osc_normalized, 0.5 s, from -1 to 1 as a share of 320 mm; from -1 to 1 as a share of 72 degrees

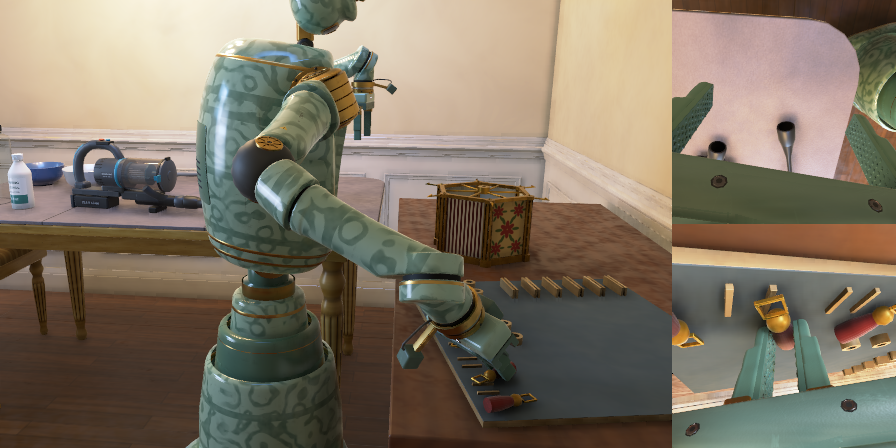R 237 -661 30, 62 23 -75, -31 95 3, 17. L 341 392 241, 1 0 -100, -50 -87 0, 110. Base. Camera -174 -1359 435, 23 94 -25, 97 -24 1

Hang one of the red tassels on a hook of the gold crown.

[0.047, -0.005, 0.179, -0.129, -0.018, 0.171, 0.81, 0.000, 0.000, 0.000, 0.000, 0.000, 0.000, -1.00, 0.000, 0.000, 0.000]
